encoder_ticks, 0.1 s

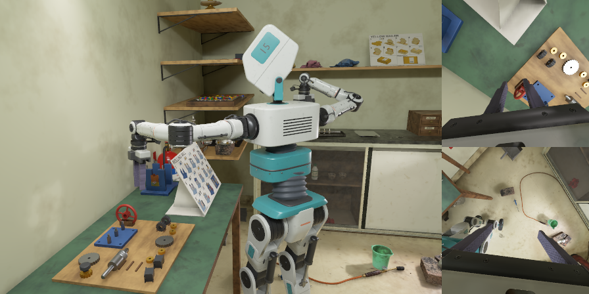R joints 168 82 -135 118 -66 115 -143, 300 -400 339, 0 0 -100, 0 -100 0, 128. L joints 76 111 -78 102 -90 87 -91, 253 620 171, 0 7 -100, -99 -13 -1, 44. Torso joints 388. Base. Camera -1046 962 659, 84 -49 -24, -51 -86 -2
3963,2986,514,3388,1298,3357,420,128,2917,3312,1156,3210,1028,3042,1014,44,388,0,0,2048

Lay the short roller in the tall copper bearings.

3963,2986,515,3388,1298,3357,421,128,2903,3388,1123,3181,1053,3010,987,44,388,0,0,2048
